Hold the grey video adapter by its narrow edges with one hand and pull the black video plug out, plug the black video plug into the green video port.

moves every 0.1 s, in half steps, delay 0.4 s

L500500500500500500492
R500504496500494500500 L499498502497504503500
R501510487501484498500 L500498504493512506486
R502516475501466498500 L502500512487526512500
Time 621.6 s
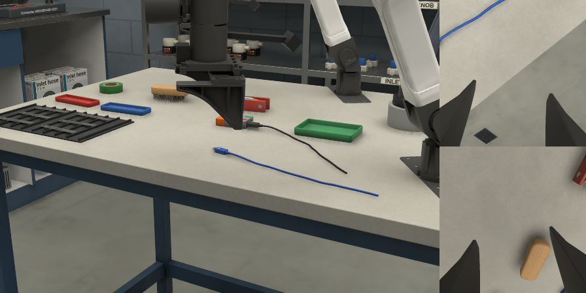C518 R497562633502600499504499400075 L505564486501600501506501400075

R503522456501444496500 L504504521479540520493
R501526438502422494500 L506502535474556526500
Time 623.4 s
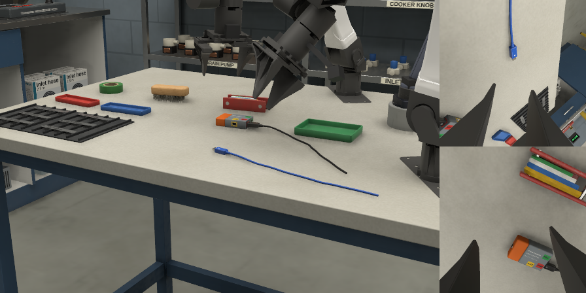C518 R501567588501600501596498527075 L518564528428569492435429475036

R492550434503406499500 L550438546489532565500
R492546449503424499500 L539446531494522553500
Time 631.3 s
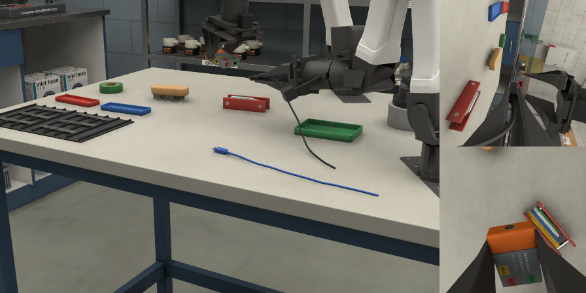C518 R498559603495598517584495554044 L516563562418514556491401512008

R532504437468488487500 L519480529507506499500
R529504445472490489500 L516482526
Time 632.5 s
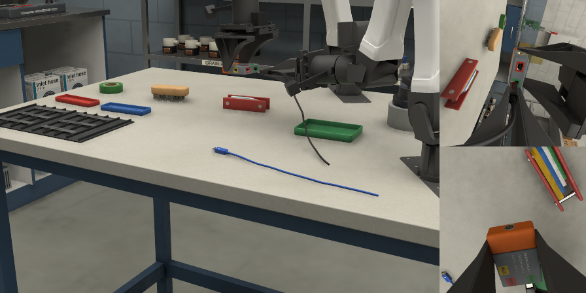C518 R508563587511599493578496562044 L521561570423514562491401511008

R504494478
R509494478 L500496506497500503500
R508494480
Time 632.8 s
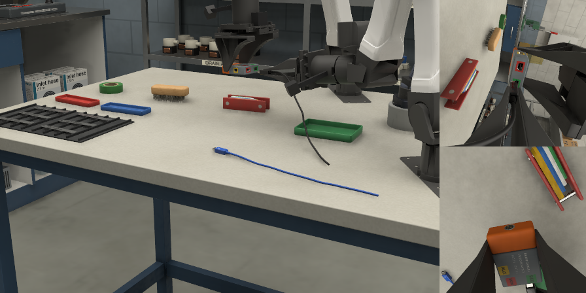C518 R508563587511599492578496563044 L521561570423514562491401511008

R508494480495502502500
hold
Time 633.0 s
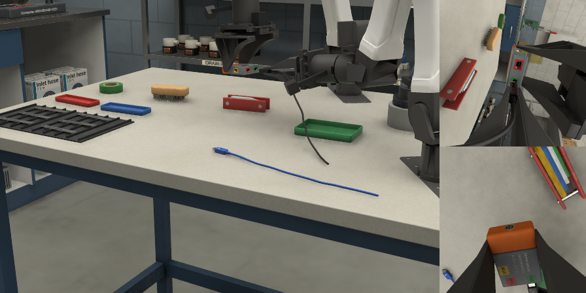C518 R508563585511599492577497563044 L521560571423513562492401511008

L500498506
hold
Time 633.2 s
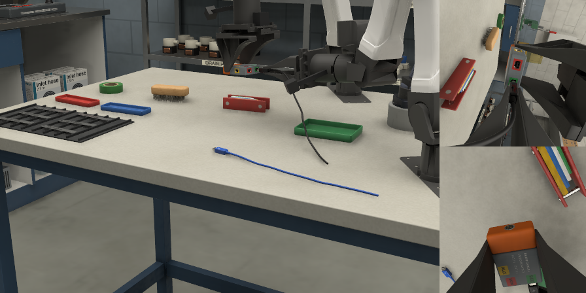C518 R508563585511599492577497564044 L521560571423513562492401511008

hold
R507492466488498502500 L507500516498508499500
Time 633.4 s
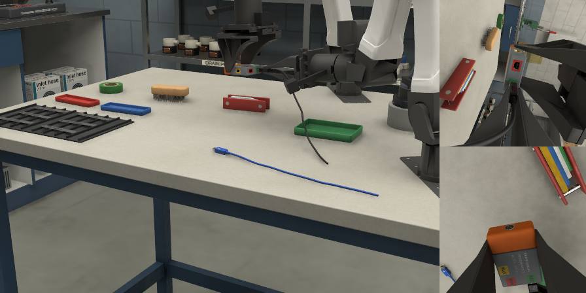C518 R509563584511599491577497563044 L521560571423513562492401511008

R513490445482498501500 L511500522498512499500
R533488423473494493500 L510498528501514498500
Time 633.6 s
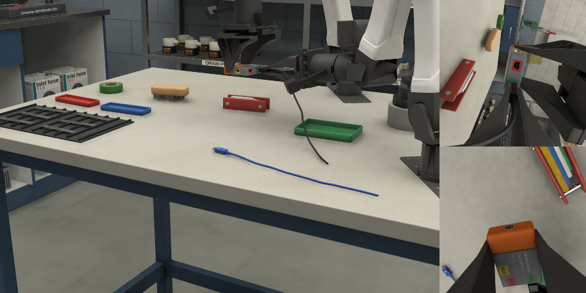C518 R509563584511599491578497563044 L521560570422513562492401511008

R557486400462492482500 L506496533503516499500
R585482375449488471500 L503490540505518498500
R612476349438484460500 L502484548507522499500
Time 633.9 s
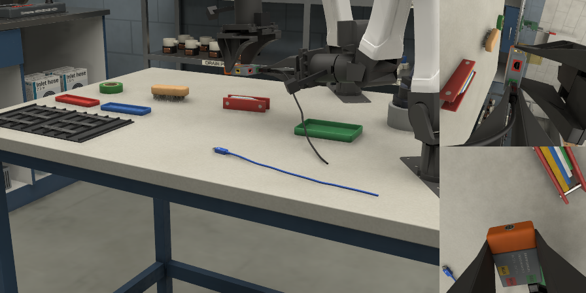C518 R509563584510599491578497563044 L521560571423513562492401511008

R636470333430482450500 L505478558508526501500
R653466322424482442500 L508476566508528501500
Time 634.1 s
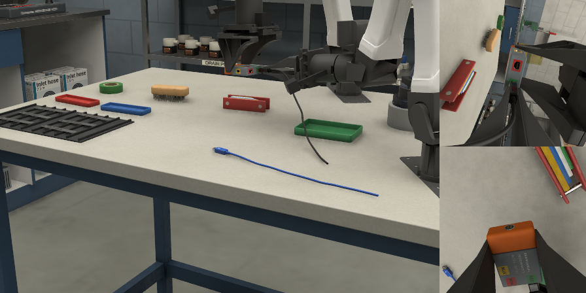C518 R509563583510599492578497563044 L521560571423513562492401511008

R646464324425484444500 L507482563506528500500
R641462322425486446500 L505488562505526498500
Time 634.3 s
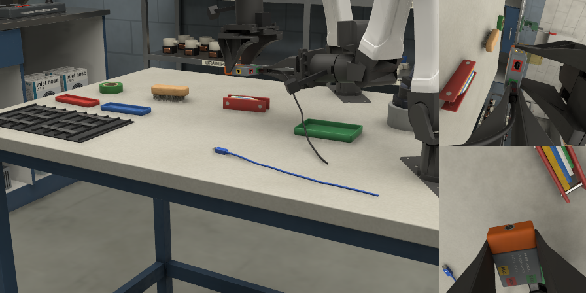C518 R510563583511599492577497564044 L520560570422513562492401511008

R642462322 L505486562505528498500
R645464327427484445500 L507484563504528500500
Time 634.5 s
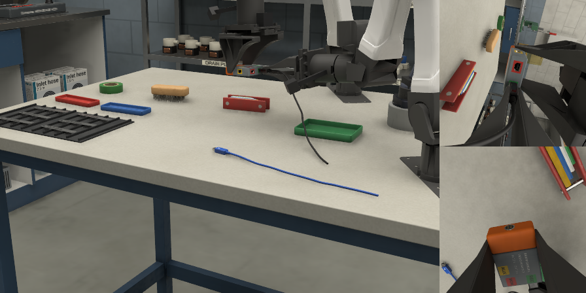C518 R511563582512599490576497564044 L520560570422513561492401511008

R631468341432486449500 L507484559504526500500
R613474358440488456500 L507486552504524500500
R595480376448490464500 L505488547504520500500
R581482390454492469500 L505490541503518499500
R579484394456492469500
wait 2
R561488417467494476500 L506494533503514499500
R542490444476496484500 L506498524500510500500
R521492470488500493500 L505500515498506499500
R501492496498502499500 L504504506498502499500
R484492524510504506500 L503506497496498500500
R469490544519506512500 L503508488496494500500
R469490544 L501508487
R478492534515504510500 L502508490496496500500
R490492515509502506500 L500506494496498500500
R501494498502500501500 L500504500498500499500
R502494494500500500500
R502494494
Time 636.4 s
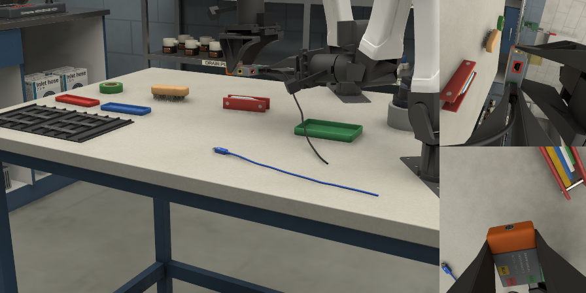C518 R509563583510599492577498563044 L521560570422513561492401511008

hold
hold
L502504501498500499522
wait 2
L500504500
L509506499
L524508494496498499500
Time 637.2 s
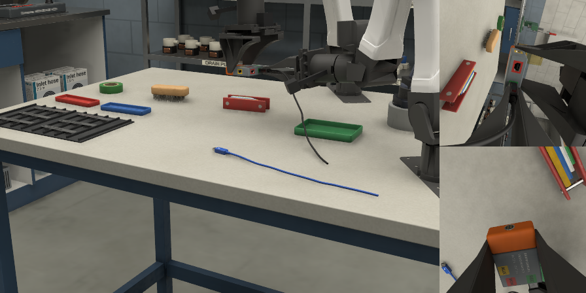C518 R510563583510599492577498563044 L521560570422513561492401511024

L542510491497498497500
L564508487
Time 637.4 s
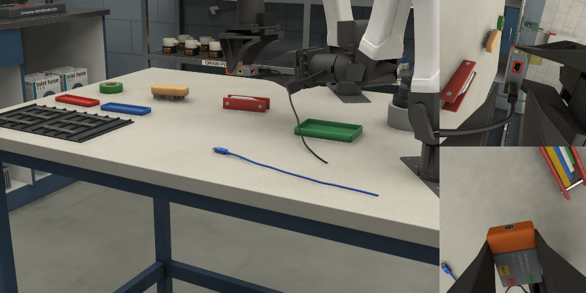C518 R510563583510599492577498563044 L521560570422513561492401511030

R496506494502496501500 L572500475
R492526488506486502500 L572484466
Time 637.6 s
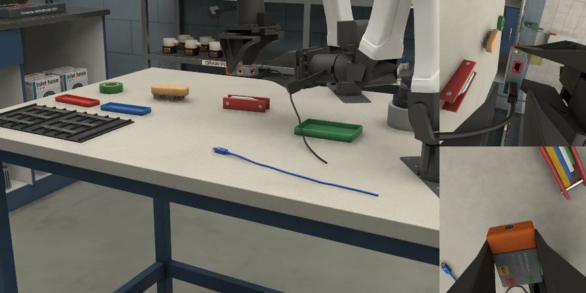C518 R510563583510599492577498563044 L521560570422513561492401511030

R483550478507474503500 L565476461
R473574465509460504500 L558476458500492500500
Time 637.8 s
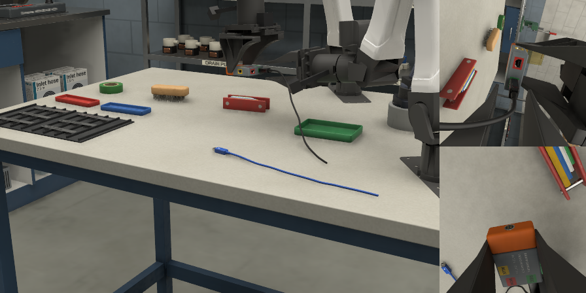C518 R510563583510599492577498563044 L524561571423514562492401512030

R465592458509450506500 L548484461
R462602455508446507500 L536496465
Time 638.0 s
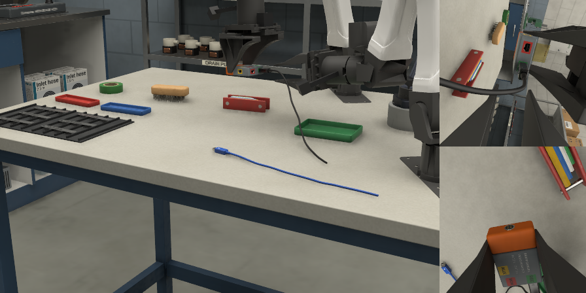C518 R510563583510599492577498564044 L531561570424515563492401513030

R463600459505448509500 L521502470
R467596463505454509500
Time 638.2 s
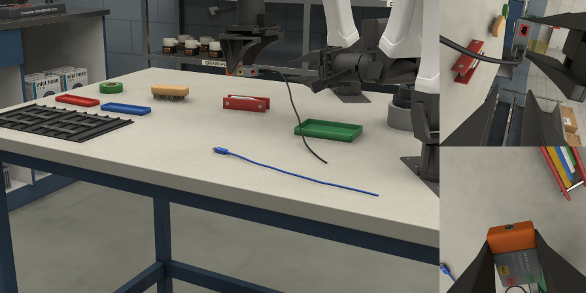C518 R509566581510599494573497569044 L536557569424513564492401511030

R473588472503464508500
R480580481
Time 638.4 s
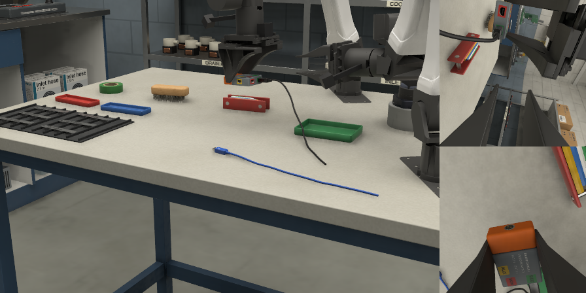C518 R507571579510599497567496574044 L539556567424512564492401510030

R486566488
R488552493 L504506491
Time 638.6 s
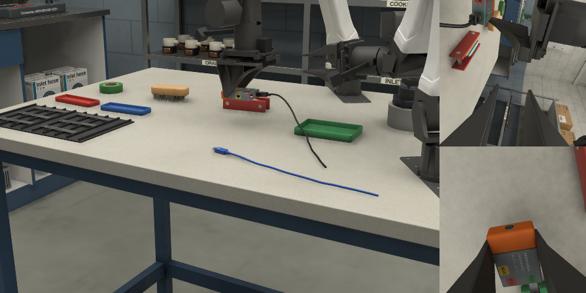C518 R505579575509600500556495582044 L541556566423513562492401511030

R490536494
hold
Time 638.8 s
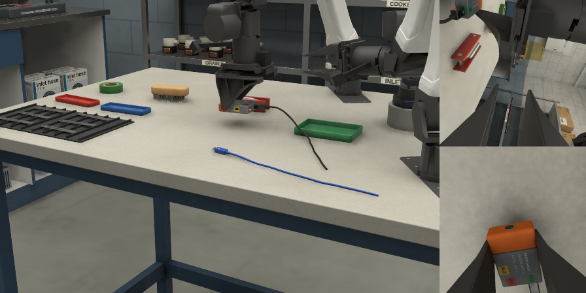C518 R504584574509600501552495585044 L541556565422514561492401512030

hold
R500526500
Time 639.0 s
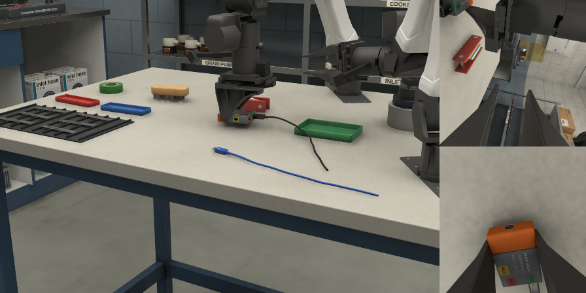C518 R503588574508600501549495587044 L541556565422514561492401512030

hold
R500526500503496499526
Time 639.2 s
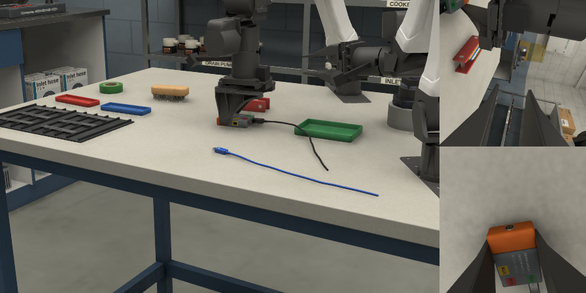C518 R503588573506600500549496587044 L541556565422514561492401512030

hold
hold
hold
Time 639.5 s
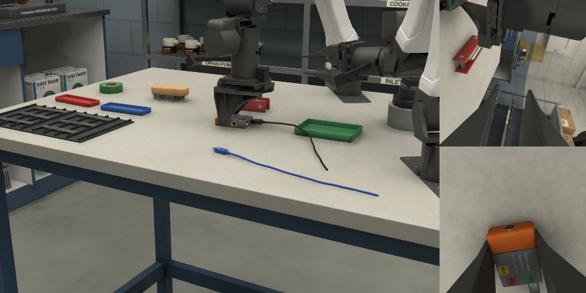C518 R502588573506600500549497587044 L541556565422514561492401512030

R502500501500498500500
R499464497499498504500
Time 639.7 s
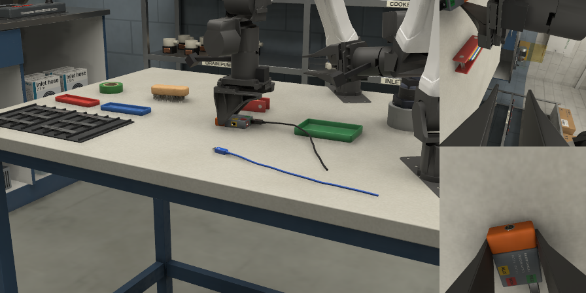C518 R502589573506600500548497588070 L541556565422514561492401512030

R494432498498498506500
R490404504
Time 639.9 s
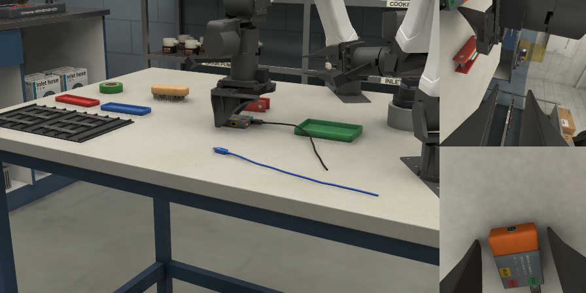C518 R502589573506600500548497588070 L541556565422514561492401512030

R478380511497500507500
R474370522
R478384532
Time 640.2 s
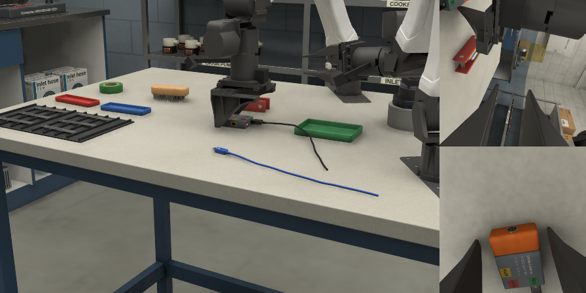C518 R502589573506600500548497588070 L541556565422514561492401512030

R486410540
R496440537
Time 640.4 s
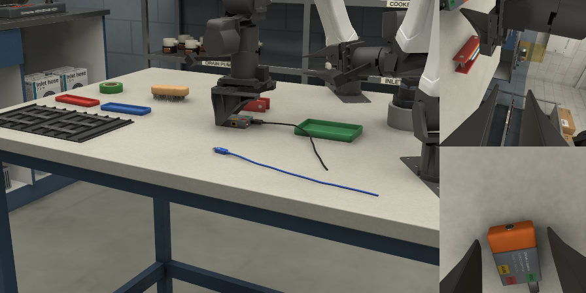C518 R501583572505600500548498588070 L541556565422514561492401512030

R503462525
R505472515504496500500
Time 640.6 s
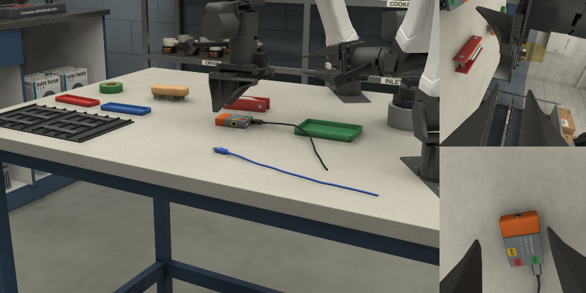C518 R499576572503600497548501587070 L541556565422514561492401512030

hold
hold
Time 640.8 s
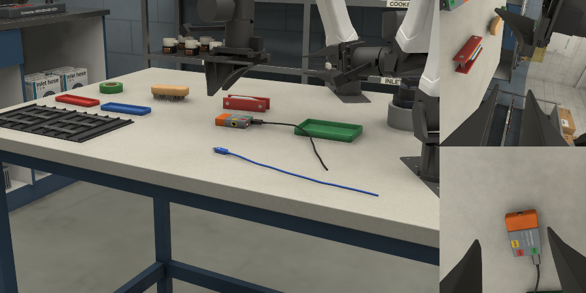C518 R497570575503600498549501587070 L541556565422514561492401512030

hold
hold
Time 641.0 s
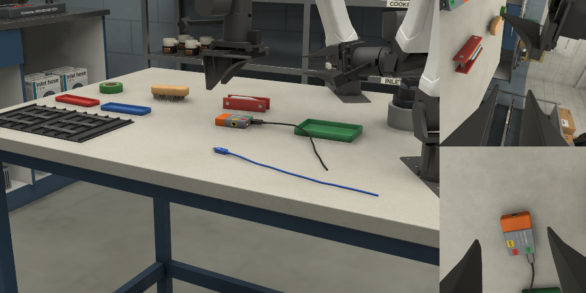C518 R498569576504600499549499587070 L541556565422514561492401512030

hold
hold
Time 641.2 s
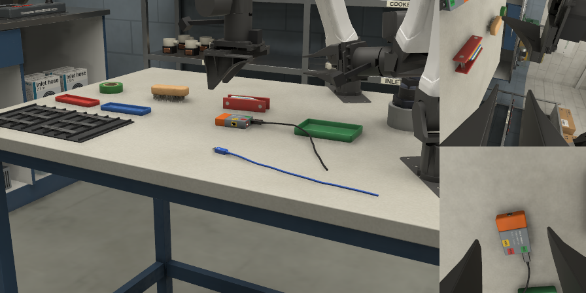C518 R498569577505600500549498587070 L541556565422514561492401512030

hold
hold
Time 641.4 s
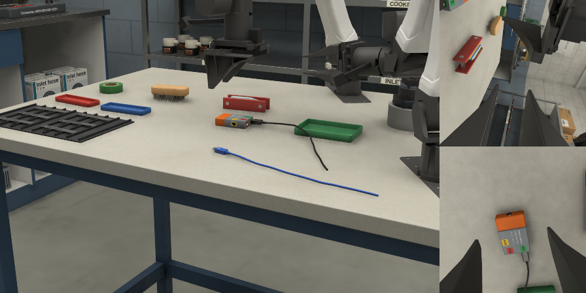C518 R498569577505600500549497587070 L541556565422514561492401512030

hold
hold
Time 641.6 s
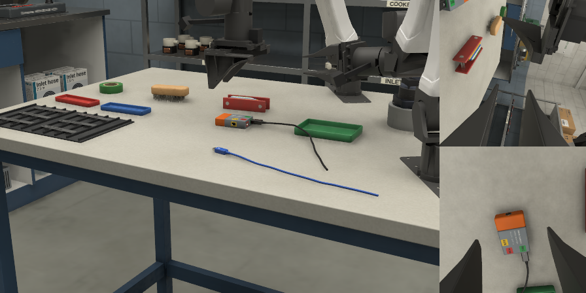C518 R499569577505600500548497587070 L541556565422514561492401512030

hold
hold
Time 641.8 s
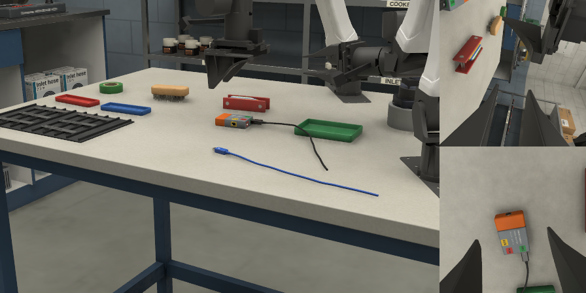C518 R499569577505600500548497587070 L541556565422514561492401512030

hold
hold
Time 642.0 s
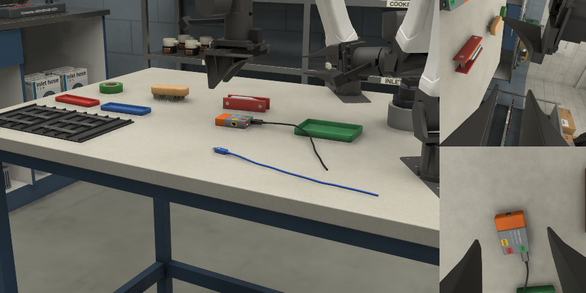C518 R499569577505600500548497587070 L541556565422514561492401512030

done
